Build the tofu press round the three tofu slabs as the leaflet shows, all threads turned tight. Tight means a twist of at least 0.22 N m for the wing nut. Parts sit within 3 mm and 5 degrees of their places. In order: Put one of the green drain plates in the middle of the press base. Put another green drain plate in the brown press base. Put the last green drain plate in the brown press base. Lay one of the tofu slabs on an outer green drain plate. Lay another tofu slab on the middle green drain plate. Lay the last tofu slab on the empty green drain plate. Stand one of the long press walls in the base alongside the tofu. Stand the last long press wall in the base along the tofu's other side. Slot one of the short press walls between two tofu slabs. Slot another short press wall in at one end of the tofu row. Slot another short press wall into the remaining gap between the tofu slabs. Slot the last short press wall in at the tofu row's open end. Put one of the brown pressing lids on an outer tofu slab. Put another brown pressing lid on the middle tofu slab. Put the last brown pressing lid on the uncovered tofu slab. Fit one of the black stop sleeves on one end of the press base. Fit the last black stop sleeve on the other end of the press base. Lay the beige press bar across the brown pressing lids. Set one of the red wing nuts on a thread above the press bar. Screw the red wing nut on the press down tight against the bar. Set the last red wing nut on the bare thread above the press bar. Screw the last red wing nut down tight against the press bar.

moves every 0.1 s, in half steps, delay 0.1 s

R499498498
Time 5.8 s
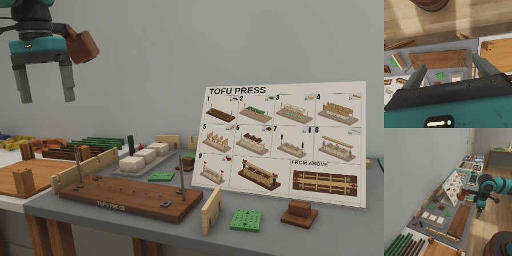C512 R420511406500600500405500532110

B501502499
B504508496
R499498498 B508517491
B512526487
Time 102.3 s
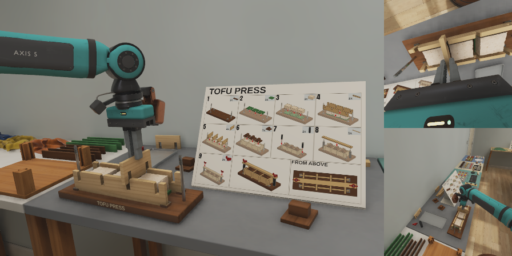C512 R461552421501600500411501546009

R497510499
R497510499
R497512499
R497512499
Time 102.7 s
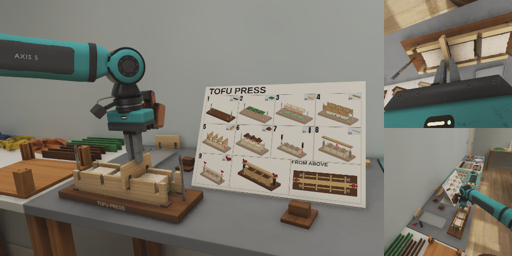C512 R461554421501600500411501546009

R499512498
R500510500
R500512500
R497512499
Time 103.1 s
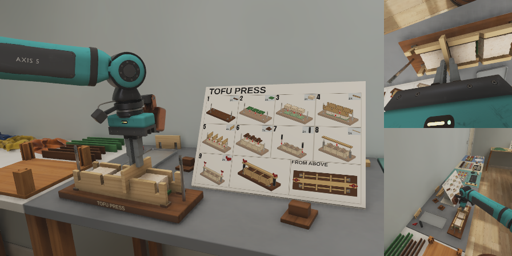C512 R461557421501600500411501546009

R497512499
R497510499
R497510499
R497512499
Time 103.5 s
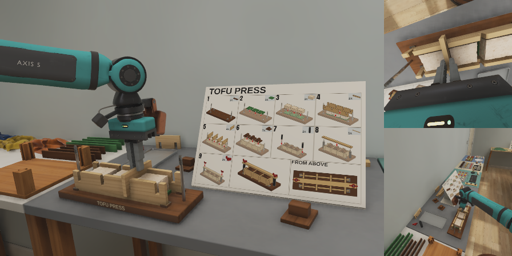C512 R461559421501600500411501546009

R497512499
R497512499
R499510498
R499506498
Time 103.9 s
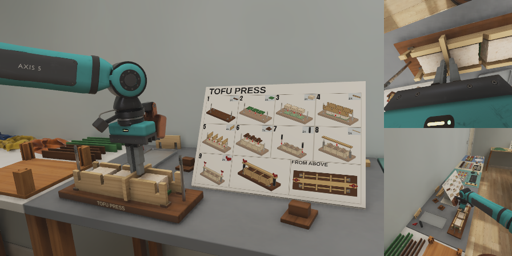C512 R461562421501600500411501546009

hold
R498500501
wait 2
R497498499
hold
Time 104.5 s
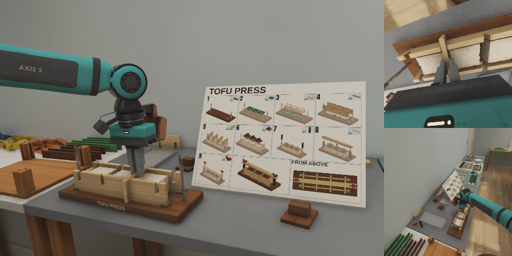C512 R461563421501600500411501546009

R497498499499500498540
hold
hold
hold
hold
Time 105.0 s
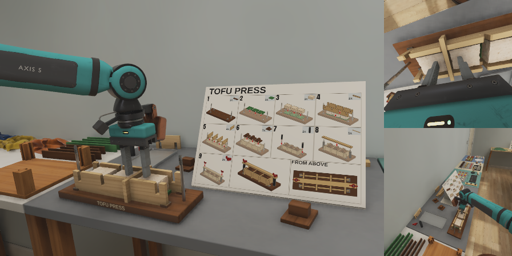C512 R461563421502600499411502546049

hold
hold
hold
R499480512501506502500
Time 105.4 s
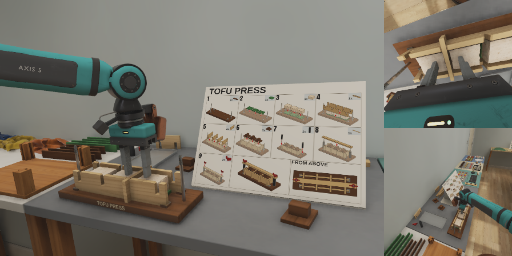C512 R461563421502600499411502546049

R499464530501512502500
R500460561502522504500
R501468589505532504500
R505480609506540506500
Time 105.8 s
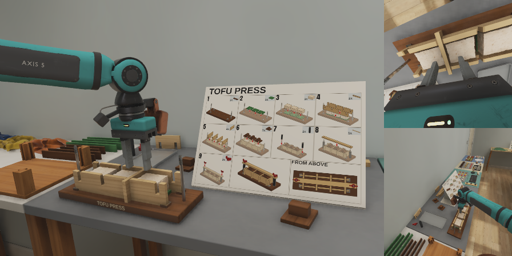C512 R461558426501600500414501551049

R504488618506542506500
R503492619505542506500
R503492618507544505500
R503494619508544506500
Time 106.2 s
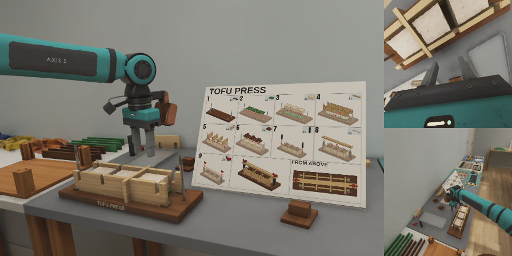C512 R463556446497600503430496571049

R506494619509544505500
R505496619509542504500
R506496619509544504500
R506494620510544503500
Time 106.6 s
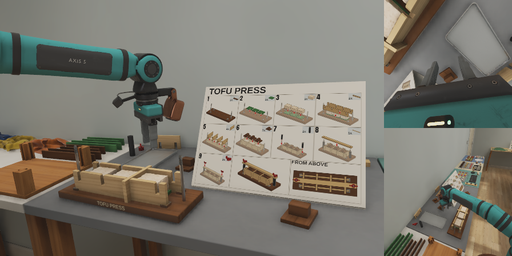C512 R464555467496600508451491587049

R505494620509544504500
R507496619507542503500
R506496619508542501500
R506494619510544500500
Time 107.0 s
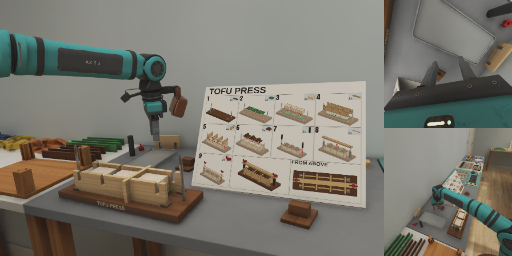C512 R465555491497599514479485597049

R507494619510544500500
R507496619510544501500
R509498618510542498500
R507502614510542500500
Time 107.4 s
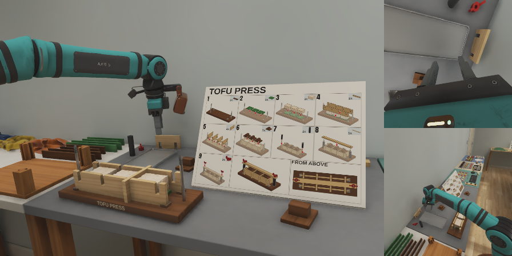C512 R467554509501598519503481598049

R508504606510538497500
R506510588508532499500
R505516569506526499500
R503516543504516499500
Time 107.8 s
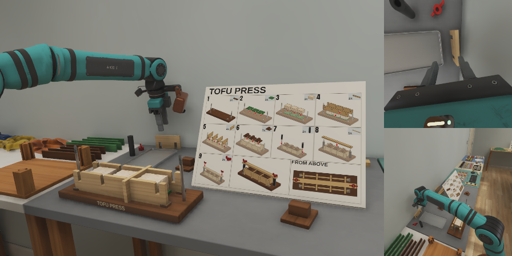C512 R468556529507597523525476594049

R500516521502508499500
R500510506
hold
hold
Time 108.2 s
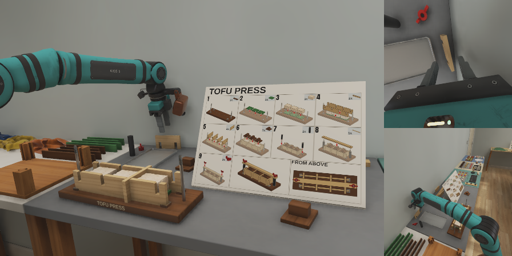C512 R469559534509597524532475591049

hold
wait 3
R497514499
R497532497
R499542496
